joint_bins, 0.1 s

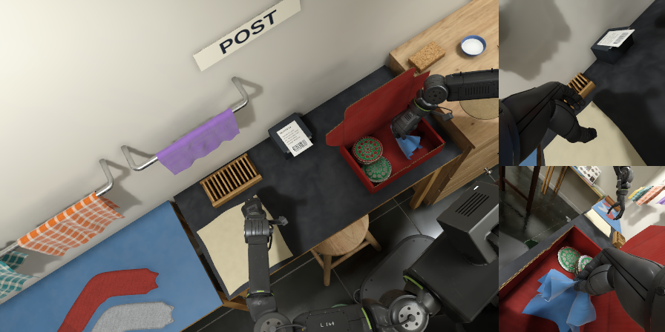R joints 94 76 -106 116 115 -52 -48, 413 -238 100, -5 1 -100, 23 97 0, 0, tips 10 34 105, 16 41 105, 3 44 106, -11 39 102, -24 40 91. L joints 109 61 -123 102 -96 36 -155, 560 267 117, -2 -5 -100, -93 36 0, 43, tips 12 -12 105, 18 -68 105, 3 -68 105, -11 -67 102, -23 -69 92. Torso joints 658. Base. Camera 138 340 1502, 38 -10 -92, -67 -72 -19

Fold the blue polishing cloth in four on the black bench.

133 132 134 128 132 119 129 0 128 130 127 127 127 127 128 128 128 128 128 128 128 128 128 128 128 128 128 128 128 128 138 128 128 128 128 128 128 128 128 128 128 128 128 128 128 128 128 128 128 128
